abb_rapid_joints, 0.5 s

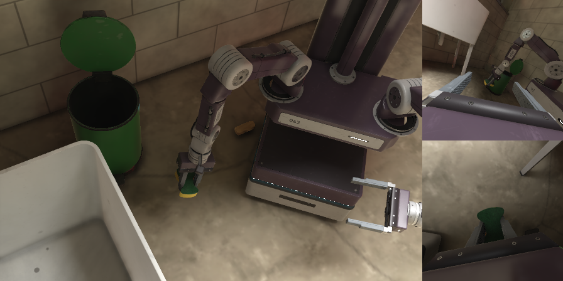R joints 36 55 121 -20 -11 -44, 369 -394 261, 24 -10 -97, 45 -87 20, 37. L joints 26 55 106 66 93 28, 400 89 512, 5 -100 -7, -98 -6 20, 110. Torso joints 159. Camera 1097 -244 1668, -55 -7 -83, -27 96 9
T_ROB_R: MoveAbsJ [36.3,54.9,120.6,-20.3,-10.7,-43.9], vmax, fine, tool0;
T_ROB_R: g_MoveTo 37.3;
T_ROB_L: MoveAbsJ [26.4,55.5,106.4,66.3,93.3,28.3], vmax, fine, tool0;
T_ROB_L: g_MoveTo 110.0;
Set_torso [158.6];

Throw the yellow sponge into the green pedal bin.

T_ROB_R: MoveAbsJ [49.2,44.2,119.9,-12.2,-3.0,-46.2], vmax, fine, tool0;
T_ROB_R: g_MoveTo 34.2;
T_ROB_L: MoveAbsJ [26.4,55.5,106.4,66.3,93.2,28.4], vmax, fine, tool0;
